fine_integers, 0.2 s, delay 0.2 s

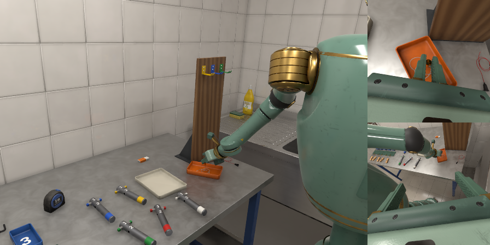R 344 -41 1330, 0 83 -56, 99 -8 -11, 110. L 452 474 912, 54 52 -66, 69 -72 0, 13. Camera -765 397 1509, 94 15 -32, 17 -98 4
34375,-4109,133043,-17214,-15063,-7984,11000,45186,47353,91222,-24263,-9803,-10925,1258

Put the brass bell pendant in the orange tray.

34383,-4124,133019,-17215,-15065,-7989,11000,45421,47361,88863,-24295,-9753,-10935,628
